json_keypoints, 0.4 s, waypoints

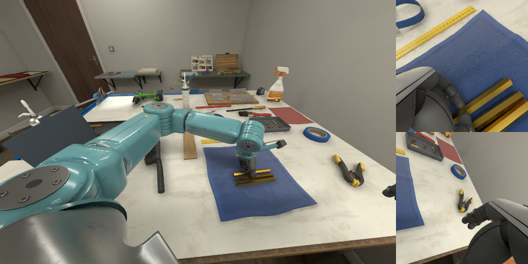R 457 -123 186, 0 0 -100, 100 0 0, 96, tips 15 -12 123, 21 106 124, 4 106 125. L 513 142 8, -5 -43 -90, -59 -72 37, 2, tips 18 -35 107, 19 -58 108, 6 -45 63. Base. Head 44 35. Camera 139 61 441, 59 57 -58, 69 -72 0
{"right": {"points": [456.8, -123.0, 306.3, 398.7, -123.0, 186.3, 514.7, -123.0, 186.2], "thumb": [15.0, -12.0, 123.1], "index": [21.2, 105.6, 124.3], "middle": [4.0, 106.3, 125.3]}, "left": {"points": [518.5, 193.6, 116.2, 506.2, 134.6, 11.9, 519.0, 150.2, 3.8], "thumb": [17.8, -34.5, 106.6], "index": [18.9, -57.8, 108.1], "middle": [6.3, -44.7, 62.8]}, "base": [0.0, 0.0, 0.000], "head": [0.767, 0.618]}

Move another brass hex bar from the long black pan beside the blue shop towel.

{"right": {"points": [456.6, -123.0, 306.3, 398.6, -123.0, 186.4, 514.6, -123.1, 186.3]}, "left": {"points": [513.9, 188.5, 115.8, 502.0, 130.1, 11.1, 513.8, 144.5, 3.7], "thumb": [18.8, -41.9, 103.3], "index": [19.6, -50.8, 104.1], "middle": [6.3, -44.7, 63.7]}, "base": [0.4, -0.3, 0.000]}
